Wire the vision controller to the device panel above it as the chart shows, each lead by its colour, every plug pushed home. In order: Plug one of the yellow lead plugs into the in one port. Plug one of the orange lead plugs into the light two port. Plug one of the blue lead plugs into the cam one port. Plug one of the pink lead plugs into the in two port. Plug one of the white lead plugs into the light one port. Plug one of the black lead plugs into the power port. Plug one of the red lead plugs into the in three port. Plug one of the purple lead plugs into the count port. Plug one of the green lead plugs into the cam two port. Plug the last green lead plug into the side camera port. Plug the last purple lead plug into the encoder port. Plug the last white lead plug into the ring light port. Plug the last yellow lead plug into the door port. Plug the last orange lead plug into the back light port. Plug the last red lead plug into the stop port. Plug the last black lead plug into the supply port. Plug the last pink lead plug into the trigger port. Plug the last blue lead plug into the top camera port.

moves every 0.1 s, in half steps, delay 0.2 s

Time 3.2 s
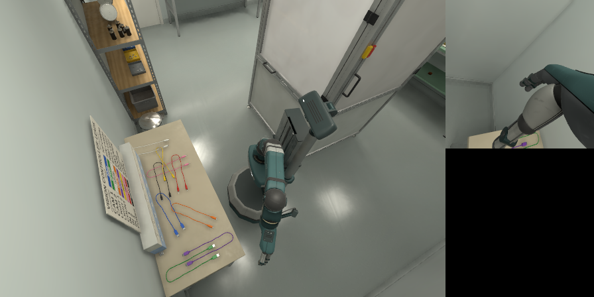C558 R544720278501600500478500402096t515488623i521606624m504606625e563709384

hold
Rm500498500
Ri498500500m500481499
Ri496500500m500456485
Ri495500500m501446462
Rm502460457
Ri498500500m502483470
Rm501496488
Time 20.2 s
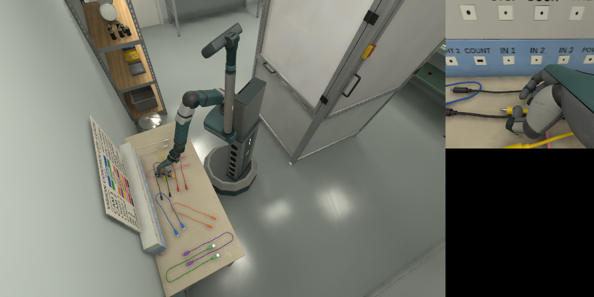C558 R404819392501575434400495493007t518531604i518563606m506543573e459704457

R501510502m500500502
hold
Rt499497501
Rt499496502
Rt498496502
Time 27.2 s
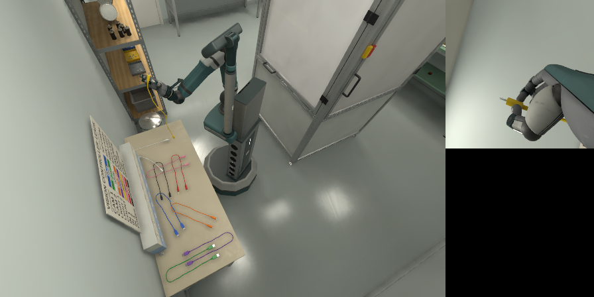C558 R417652440499426433408475529002t519534606i519556608m507545562e510661507

R500498478513496480500t500507497i501493496
R500498478513496480500t500509496i501492495
R501498480514496481500t501510495i502491495
R501496480512498482500i502490495
R500498483511498485500
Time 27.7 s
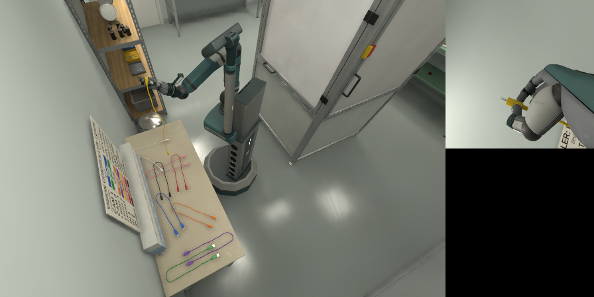C558 R416652434489436424403489523002t519534607i518556608m507545562e518661512

R499498486510498487500i502490494
R500498489509498490500t500508496i501492495
R501498493506498493500t500505498i501495497
R501500497503500497500
hold
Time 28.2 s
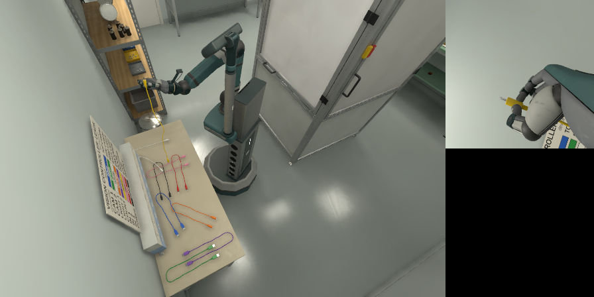C558 R416652429484444418402499520002t519534607i518556608m507545562e521661515

hold
hold
hold
hold
hold
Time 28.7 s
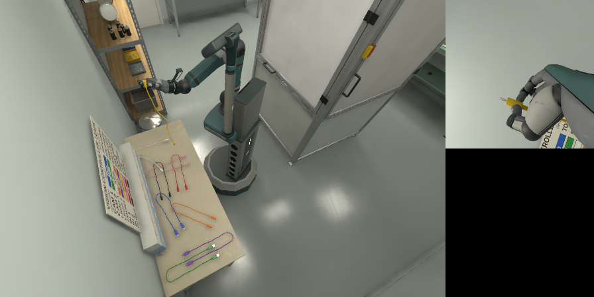C558 R416652429484445418402499520002t519534607i519556608m507545562e521661515

B493500502
B480500506
B465500510
B453499514
B445499516
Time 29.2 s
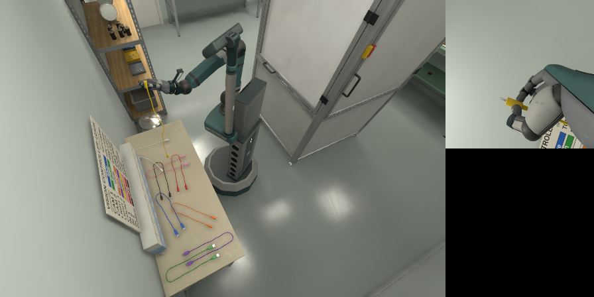C558 R421652425484445418402500519002t519534607i519556608m507545562e527661511

B442499516
R502498499 B444499515
B450499514
B461500511
B475500507
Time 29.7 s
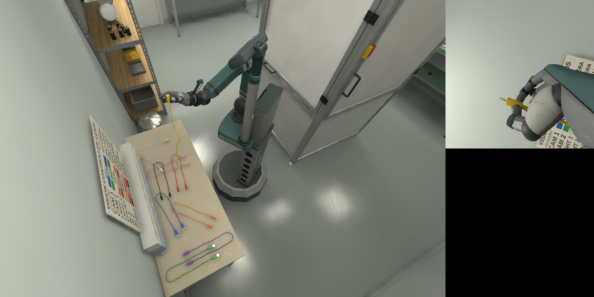C558 R450652402489445417401499513002t519534607i519556608m507545562e551661495

hold
hold
hold
hold
hold
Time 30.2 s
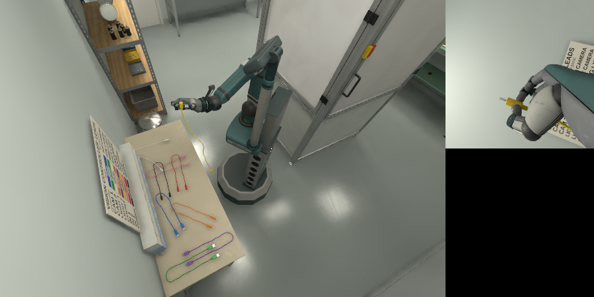C558 R458652397491445417401500511002t519534607i519556608m507545562e556661491

hold
hold
hold
hold
hold
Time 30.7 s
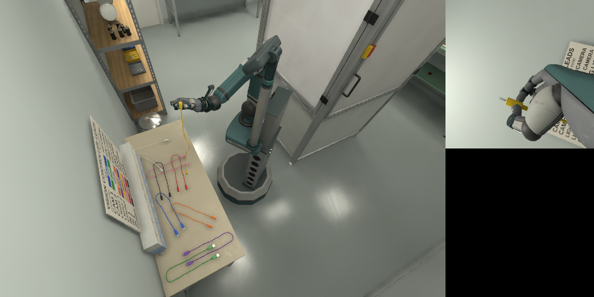C558 R459652396491445417401499511002t519534607i519556608m507545562e556661491

hold
hold
hold
hold
hold
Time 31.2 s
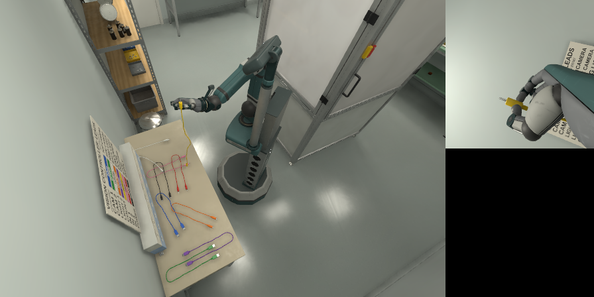C558 R459652396491445417401499511002t519534607i519556608m507545562e556661491

hold
hold
hold
hold
hold
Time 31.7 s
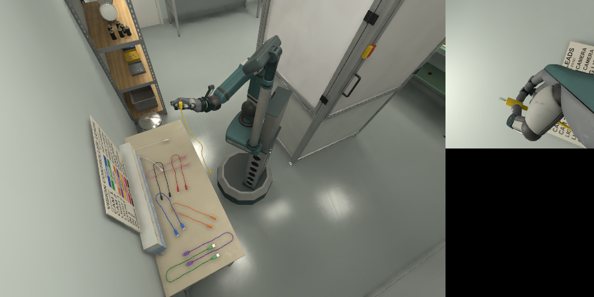C558 R459652396491445417401499511002t519534607i519556608m507545562e556661491

hold
hold
hold
hold
hold
